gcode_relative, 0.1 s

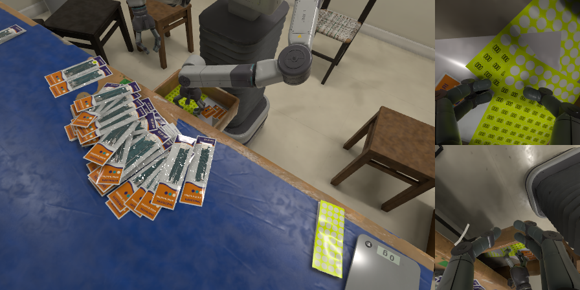R 371 -256 774, 11 26 -96, -93 38 0, 21, tips 0 -19 146, 12 18 147, -12 19 147. L 464 23 628, 16 -6 -99, 41 -91 12, 46, tips 0 32 130, 12 -31 130, -12 -31 131. Camera 1007 507 1474, -47 -27 -84, -57 82 5

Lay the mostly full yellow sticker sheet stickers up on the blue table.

T1 G91 G1 X0.0 Y0.0 Z0.0 A0.0 B0.0 C0.0 S20.9
T2 G91 G1 X0.2 Y-0.5 Z-0.2 A0.0 B0.0 C0.0 S46.6
